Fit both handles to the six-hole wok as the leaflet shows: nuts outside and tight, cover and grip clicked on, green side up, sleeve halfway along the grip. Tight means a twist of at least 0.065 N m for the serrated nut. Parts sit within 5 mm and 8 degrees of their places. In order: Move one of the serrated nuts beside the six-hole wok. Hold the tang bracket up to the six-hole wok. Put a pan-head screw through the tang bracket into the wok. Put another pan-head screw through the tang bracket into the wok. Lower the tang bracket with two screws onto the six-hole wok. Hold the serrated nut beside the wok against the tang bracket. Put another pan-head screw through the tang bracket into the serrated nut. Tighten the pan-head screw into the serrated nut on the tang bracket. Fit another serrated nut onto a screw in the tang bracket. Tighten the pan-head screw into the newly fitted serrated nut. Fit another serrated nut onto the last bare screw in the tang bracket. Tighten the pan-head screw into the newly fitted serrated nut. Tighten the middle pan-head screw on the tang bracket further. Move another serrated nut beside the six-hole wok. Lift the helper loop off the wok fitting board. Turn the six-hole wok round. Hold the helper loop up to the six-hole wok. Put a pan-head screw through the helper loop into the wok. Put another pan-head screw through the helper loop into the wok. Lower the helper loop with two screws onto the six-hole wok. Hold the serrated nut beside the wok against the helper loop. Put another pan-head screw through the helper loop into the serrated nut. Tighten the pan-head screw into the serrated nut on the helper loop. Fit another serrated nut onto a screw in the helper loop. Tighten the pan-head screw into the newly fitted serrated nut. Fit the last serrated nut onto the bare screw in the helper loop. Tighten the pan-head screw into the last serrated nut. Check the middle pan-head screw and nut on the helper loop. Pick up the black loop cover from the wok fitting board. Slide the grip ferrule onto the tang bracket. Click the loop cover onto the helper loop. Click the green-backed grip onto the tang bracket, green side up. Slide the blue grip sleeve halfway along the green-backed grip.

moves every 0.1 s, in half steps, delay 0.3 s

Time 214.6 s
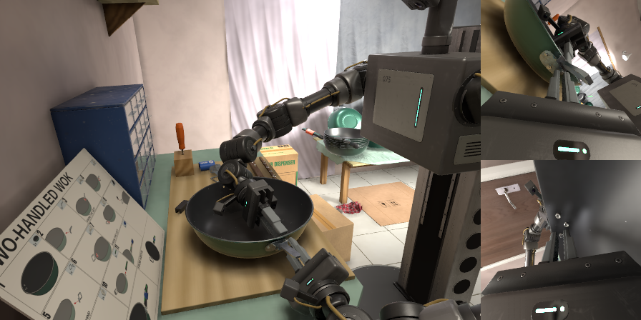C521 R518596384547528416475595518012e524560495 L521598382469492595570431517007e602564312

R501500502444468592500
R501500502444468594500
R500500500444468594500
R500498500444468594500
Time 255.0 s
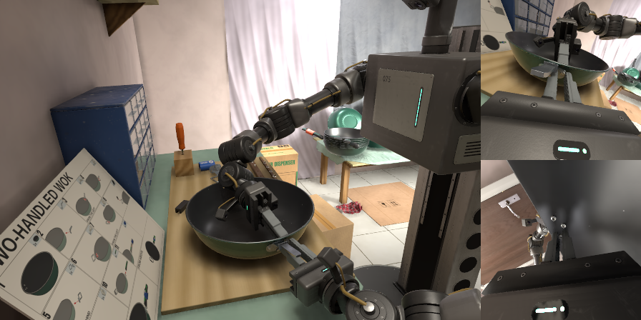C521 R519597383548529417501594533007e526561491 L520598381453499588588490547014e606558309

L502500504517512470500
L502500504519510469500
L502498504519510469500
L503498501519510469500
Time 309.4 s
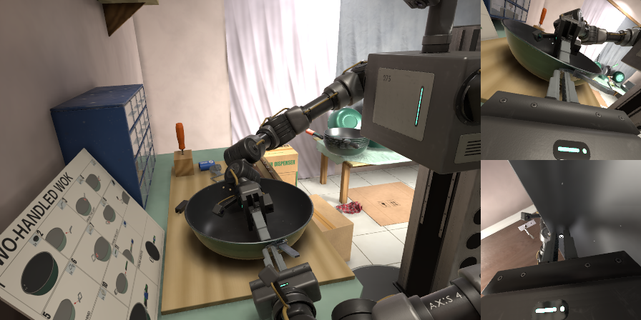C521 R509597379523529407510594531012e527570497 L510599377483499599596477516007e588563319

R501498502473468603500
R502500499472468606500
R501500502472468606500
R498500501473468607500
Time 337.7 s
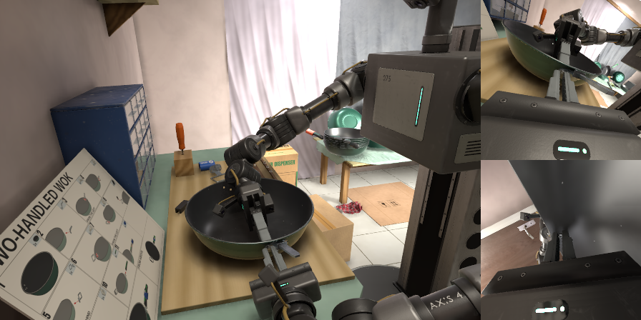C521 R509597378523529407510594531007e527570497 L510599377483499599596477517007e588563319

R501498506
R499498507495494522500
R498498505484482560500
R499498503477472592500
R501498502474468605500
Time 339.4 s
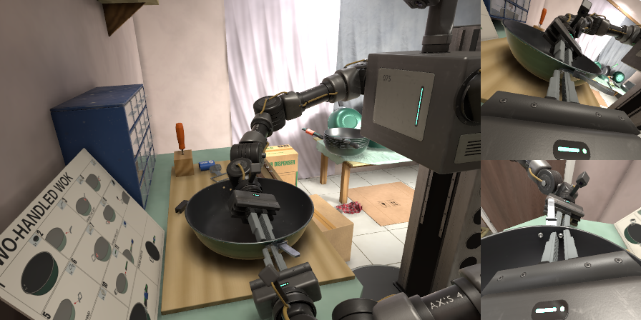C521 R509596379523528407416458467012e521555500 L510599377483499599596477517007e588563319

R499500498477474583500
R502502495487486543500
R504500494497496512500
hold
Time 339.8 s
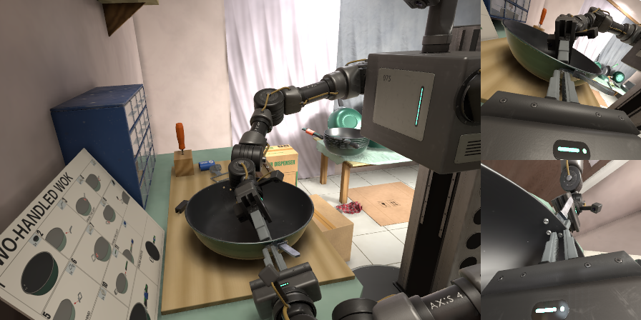C521 R509596379523528407476409466012e520549497 L510599377483499599596477517007e588563319

hold
hold
R500500500500500500488
hold
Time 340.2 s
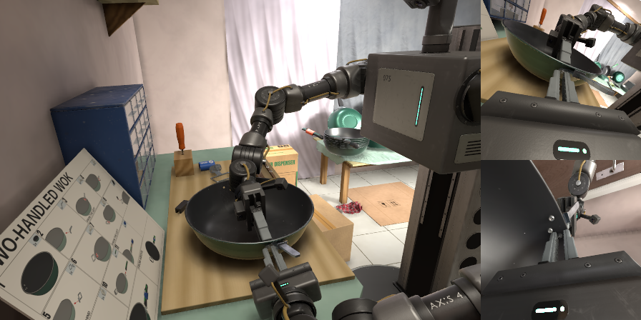C521 R510596378523528407497405470012e520547495 L510599377483499599596477516007e588563319

hold
hold
R502496499505508478500
R501496497515520438500
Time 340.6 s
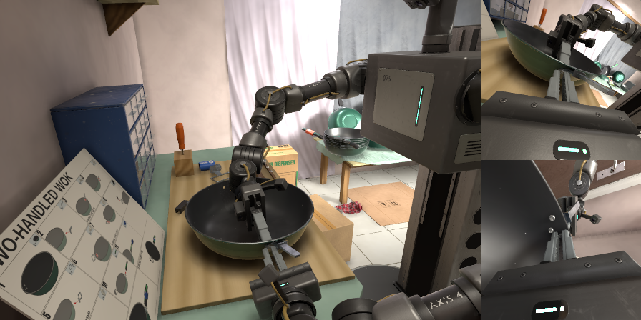C521 R510597379523529407497405470008e521547495 L510599377483499599596477516007e588563319

R501496497523528406500
R502496499526532393500
R502496499526534393500
R499496498527534391500
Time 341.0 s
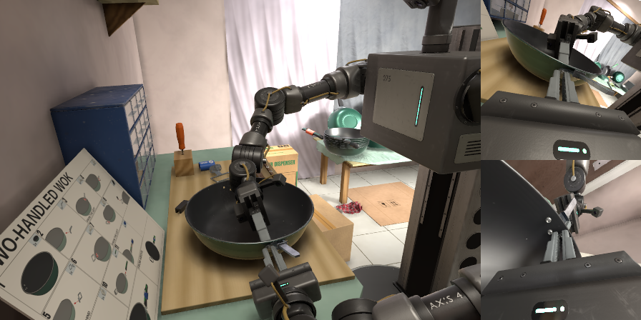C521 R509597378523529407469412465007e520548496 L510599377483499599596477516007e588563319

R499498498527534391500
R499498498527534393500
R500500500526534395500
R500500500527534393500
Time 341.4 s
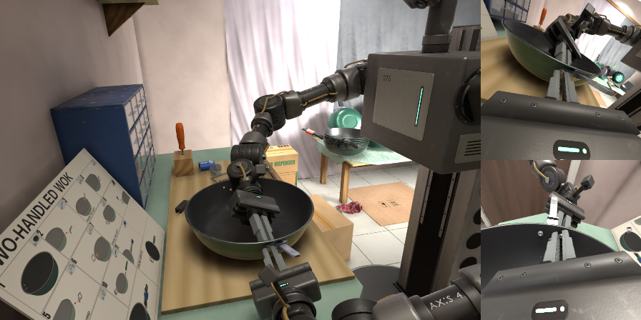C521 R510596378523529407412465467007e521554499 L510599377483499599596477517007e588563319

R502500499527534391500
R502500499527532393500
R502500499527532393500
R502500499528532394500
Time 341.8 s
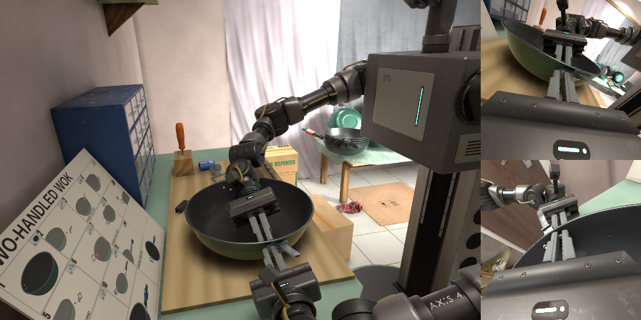C521 R509596378523528407409540490007e522561500 L510599377483499599596477516007e588563319

R504498498526532395500
R504498498526532393500
R504498498520524416500
R504496498510512456500
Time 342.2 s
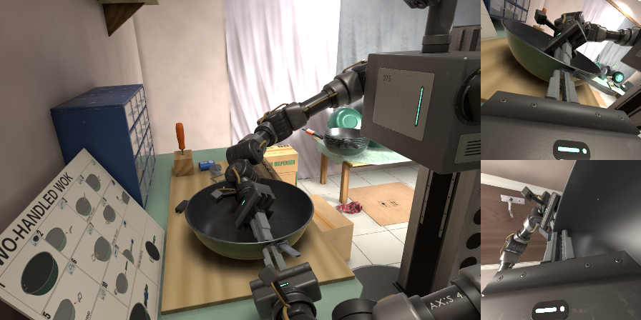C521 R509596378522529407461590519007e525567499 L510599377483499599596477516007e588563319

hold
hold
hold
R502496499 L499500503496496511500
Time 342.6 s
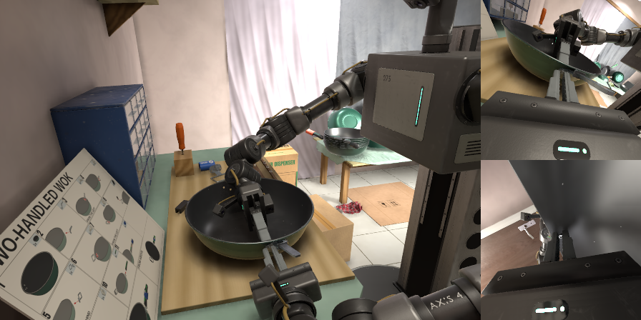C521 R509597379522529407510594531008e527571497 L510599377483499599596477516007e588563319

L498500501495494522500
L498500501493492528500
L498500501491492528500
L498500501491492528500
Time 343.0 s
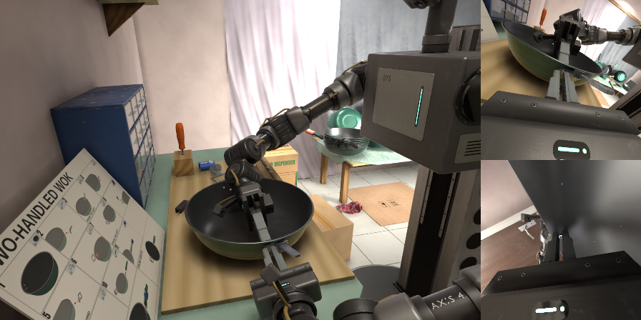C521 R509597379522529407510594531008e527571497 L510599377482500598597481518007e589563319

L498500501492492530500
L498500501493492528500
L500500500492492526500
L501500502495494518500
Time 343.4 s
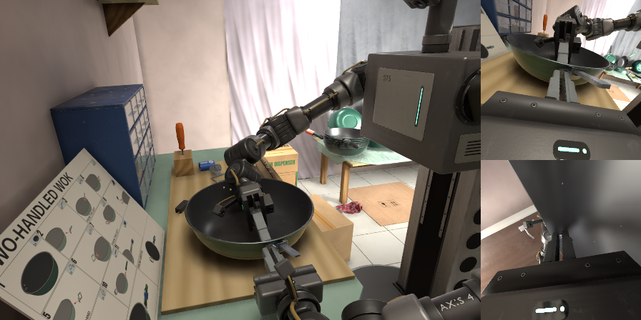C521 R509597379522529407510594531007e527571497 L510599377477500597597499523007e591562317

hold
hold
hold
L499500503497496512500
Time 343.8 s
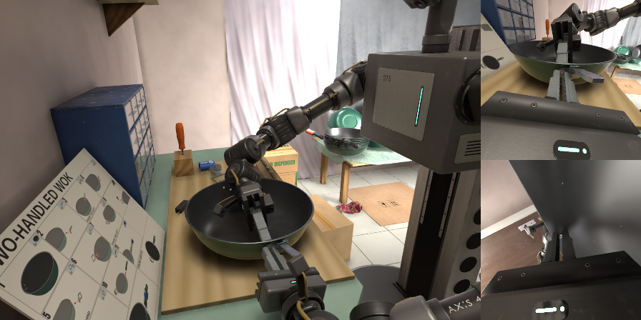C521 R510597379522529407510594531007e527571497 L510599377472500596595517528007e593562316

L498498501492492526500
L498500501491490533500
L498498501490490535500
L498500501492490535500
L498498501492490535500
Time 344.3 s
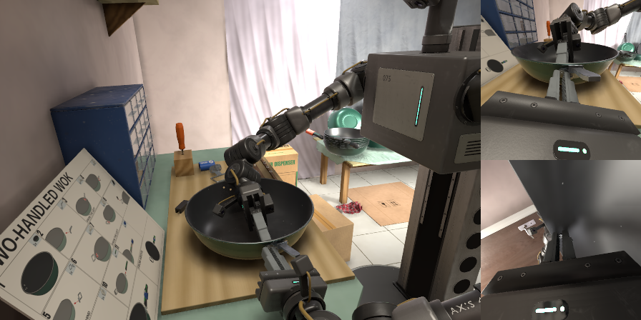C521 R509597379522529407510594531007e527571497 L510599377469499595592525530007e594562316

L498498501491490533500
L498498501489490534500e499498498
L498498501490490535500
L498498501491490533500
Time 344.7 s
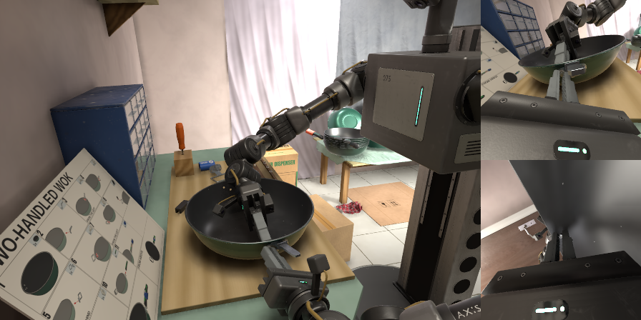C521 R509596378522529407510595531007e527571497 L509599376463496593581547534007e596563315

L499500503494494520500
R502498499 L501500502
hold
hold
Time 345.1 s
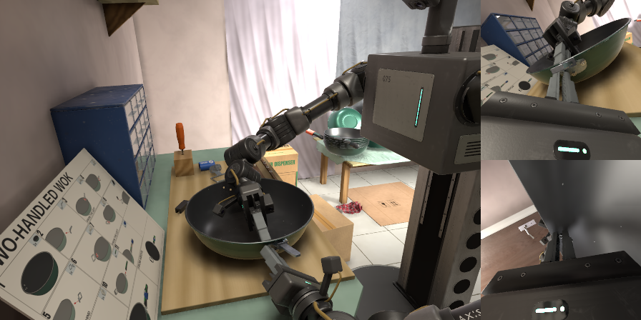C521 R509596378522529407510594531007e527571497 L509598376458493590566566536007e596564315

L501500502500500500510
L501500502500500500506
hold
hold
L500500500501502493500
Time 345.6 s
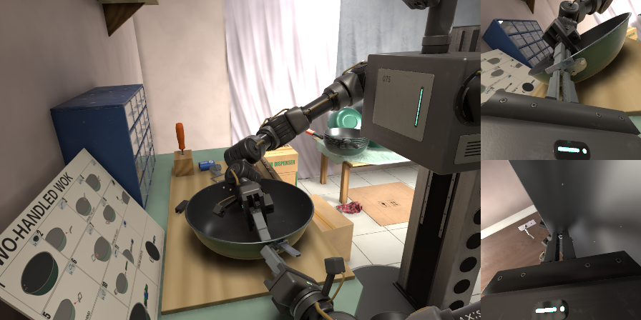C521 R509596378522529407510594531007e527571497 L509598376457492590563569536007e596564315

L501500502504506480500
L503500501506508471500
L503500501508510465500
L501500502508512465500
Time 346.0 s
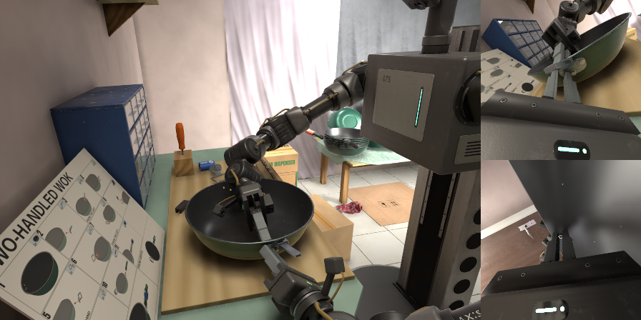C521 R509596378522528407510595531007e527571497 L509598376458492590564568536013e596564315

L501500502508512465500
L503500501508510465500
L503500501509510467500
L503500501509510467500
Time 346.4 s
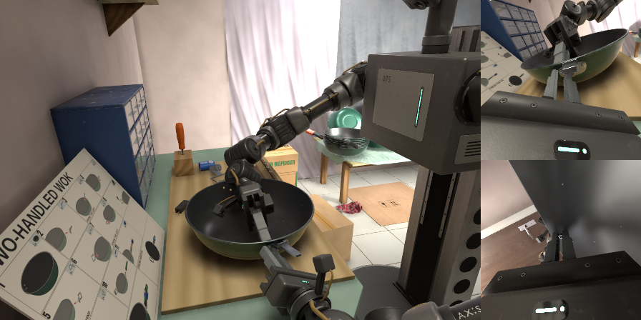C521 R509596378522528407510595531007e527571497 L509599377462497593580550534013e595562315

L503500501508510465500
L502498499508510465500
L503498501509510467500
L503500503509510467500
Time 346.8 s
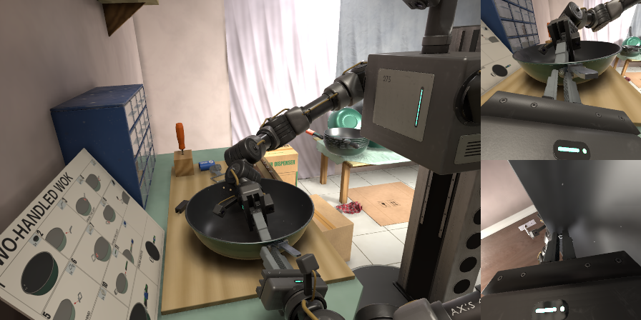C521 R509596378522528407510595531007e527571497 L510599377469499595592527530013e593562316

L503500503508510465500
L503498501508512465500
L503498501508510465500
L503500501507508472500
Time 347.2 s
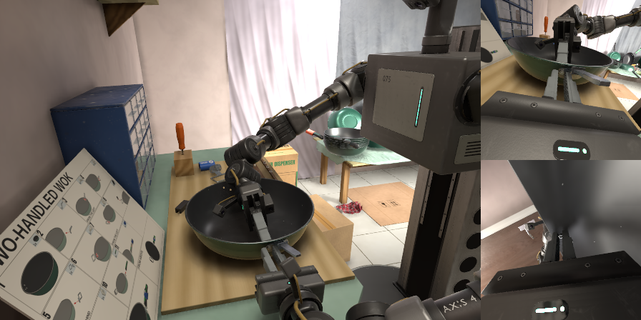C521 R509596378522528407510595531007e527571497 L510599377476500597597502524013e591562317

hold
L500500500501502497500
hold
hold
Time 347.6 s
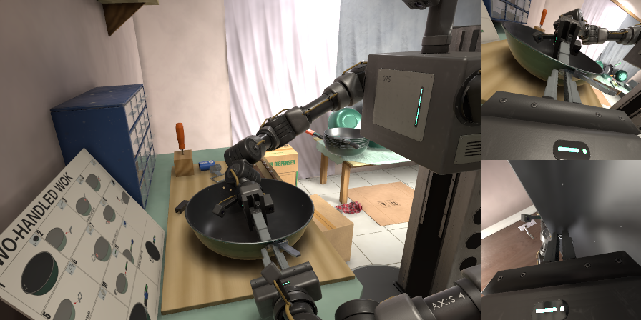C521 R509596378522528407510595531007e527571497 L510599377482500598596478517013e589563318

L501498502500500500487
hold
hold
hold
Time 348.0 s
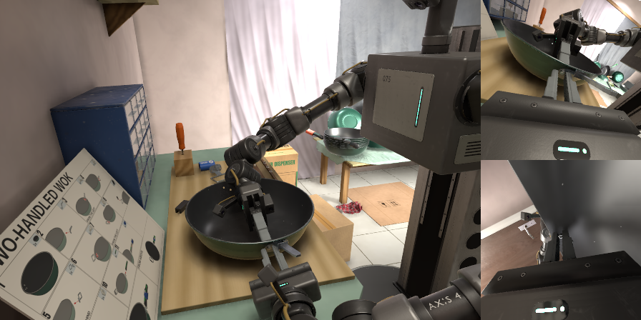C521 R509596378522528407510595531007e527571497 L510599377483499599596477516013e588563319

L500500500499500503500
L500500500497496512500
L498500501495494522500
L500498500493492528500
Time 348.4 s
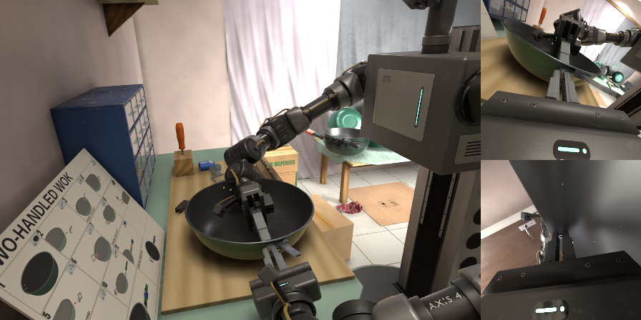C521 R509596378522528407510595531007e527571497 L510599377483499599596476516007e588563319

L498498501493492528500
L498498501493492528500
L498500501494492529500
L500498500492492530500
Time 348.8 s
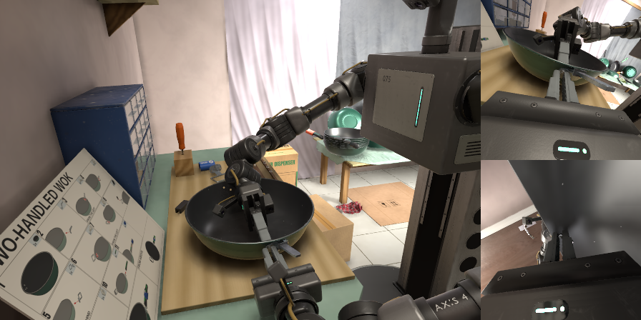C521 R509596378522528407510595531007e527571497 L510599377479500598597491521007e590562318

L500498500493492528500
L500498500495494518500
hold
hold
